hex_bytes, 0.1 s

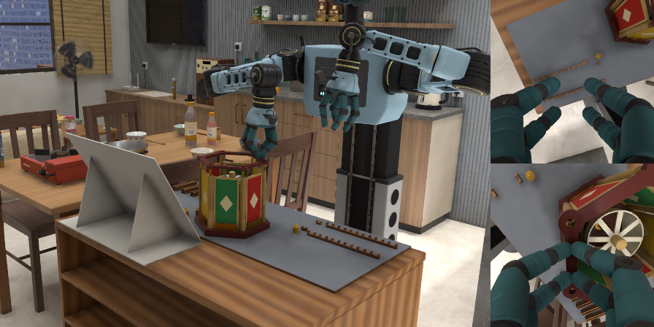R 43 371 1526, -8 100 -2, -93 -8 -35, 0, tips 18 -8 128, 19 6 129, -19 6 129, -19 -7 128. L 236 257 1386, -16 98 -8, -45 0 89, 24, tips 19 20 131, 19 -20 131, -19 -20 131, -19 20 131. Base. Camera 590, 0 25 97, 100 -2 0

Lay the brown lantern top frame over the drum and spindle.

8017FB82B800800800FFF800800800800800800800800800800800800800800800800800800C9F800800800800800800800800800800800800800800800
